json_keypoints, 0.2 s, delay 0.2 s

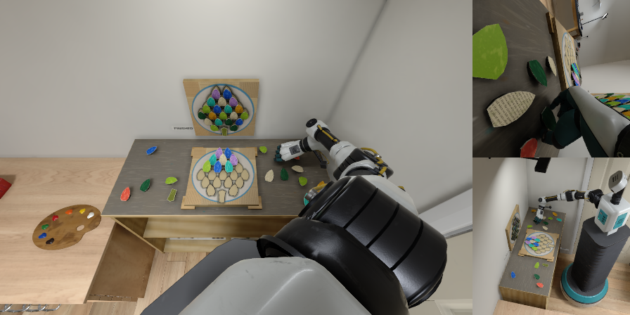R 345 -590 14, 52 -18 -84, 29 96 -2, 29, tips 15 16 124, 15 77 125, 6 44 74, -10 40 66, -22 39 59. Base. Head -40 52. Camera 47 -55 746, 47 -39 -79, -64 -77 0
{"arm": {"points": [283.2, -568.8, 115.0, 338.0, -613.3, 15.0, 352.1, -566.5, 13.8], "thumb": [14.6, 16.4, 124.0], "index": [14.9, 76.9, 125.0], "middle": [6.5, 43.8, 74.0], "ring": [-10.1, 39.9, 66.1], "little": [-21.5, 39.4, 59.2]}, "base": [0.0, 0.0, 0.000], "head": [-0.699, 0.907]}

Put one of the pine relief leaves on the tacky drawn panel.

{"arm": {"points": [283.4, -568.8, 114.4, 339.3, -609.1, 14.2, 350.8, -571.1, 13.2], "thumb": [14.7, 23.7, 124.1], "index": [14.6, 71.1, 125.1], "middle": [6.5, 43.8, 74.2], "ring": [-10.2, 40.6, 65.2], "little": [-21.3, 39.4, 59.1]}, "base": [0.0, 0.1, 0.000], "head": [-0.698, 0.906]}
